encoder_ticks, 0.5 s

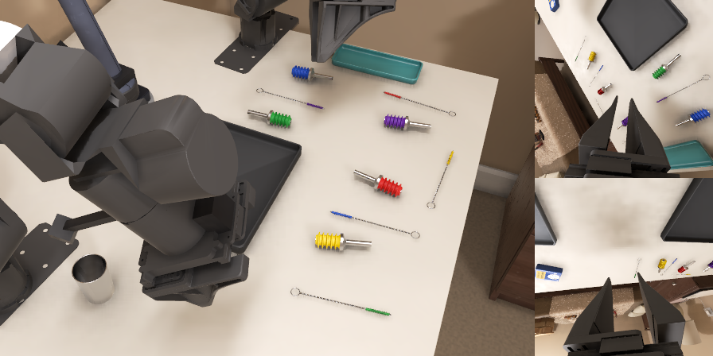R joints 15 -21 128 43 80 -8, 305 -213 101, 42 29 -86, -45 89 8, 43. L joints 14 -26 131 51 65 61, 252 145 134, 27 -49 -83, -59 60 -54, 20. Camera 509 -430 580, -34 57 -75, 86 50 -1
2215,1814,3510,2538,2961,1955,43,2202,1748,3540,2627,2793,2739,20

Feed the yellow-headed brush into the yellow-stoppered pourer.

2288,1858,3498,2485,3011,2024,43,2198,1870,3490,2552,2759,2509,20
